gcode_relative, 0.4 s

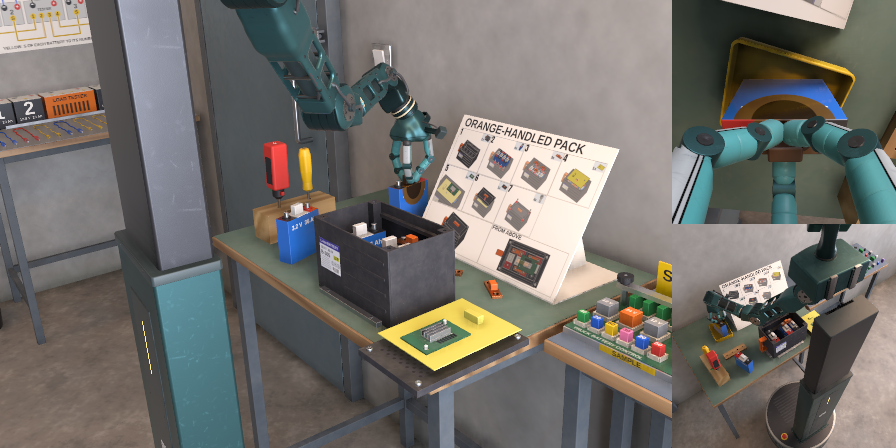R 543 269 120, -2 0 -100, -96 28 2, 8, tips 0 -8 150, 6 3 150, -19 11 152. Base. Camera -381 -1100 630, 43 83 -35, 87 -48 -7

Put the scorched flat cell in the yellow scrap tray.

G91 G1 X-0.1 Y-0.4 Z-0.4 A0.0 B0.0 C0.0 S41.7
M100 (thumb) 0.0 -16.1 2.6
M100 (index) 12.9 6.9 1.7
M100 (middle) -7.9 4.4 2.5
